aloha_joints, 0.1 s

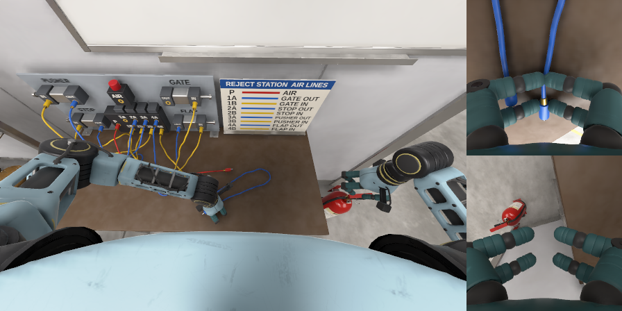R joints -38 51 25 131 55 -95 -55, 288 -387 131, 0 0 -100, 29 96 0, 20, tips 19 -18 109, 19 18 109, -19 18 109, -19 -18 109. L joints 56 32 -113 114 43 -69 136, 254 80 -10, 0 0 -100, -79 -62 0, 0, tips 19 6 107, 19 -7 107, -19 -12 107, -19 11 107. Torso joints 835. Base. Head 1 62. Camera 116 0 676, 47 1 -88, 2 -100 0
[0.983, 0.557, -1.977, 1.994, 0.759, -1.209, 2.366, 0.00, 0.019, 0.006, 0.107, 0.019, -0.007, 0.107, -0.019, -0.012, 0.107, -0.019, 0.011, 0.107, -0.668, 0.898, 0.439, 2.279, 0.967, -1.660, -0.962, 0.18, 0.019, -0.018, 0.109, 0.019, 0.018, 0.109, -0.019, 0.018, 0.109, -0.019, -0.018, 0.109, 0.835, 0.000, 0.000, 0.000, 0.022, 1.079]

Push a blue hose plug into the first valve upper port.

[0.987, 0.562, -1.976, 2.001, 0.764, -1.215, 2.366, 0.00, 0.019, -0.004, 0.098, 0.019, 0.009, 0.093, -0.019, 0.005, 0.094, -0.019, -0.005, 0.093, -0.666, 0.899, 0.438, 2.279, 0.968, -1.661, -0.961, 0.18, 0.019, -0.018, 0.109, 0.019, 0.018, 0.109, -0.019, 0.018, 0.109, -0.019, -0.018, 0.109, 0.834, 0.000, 0.000, 0.000, 0.022, 1.078]
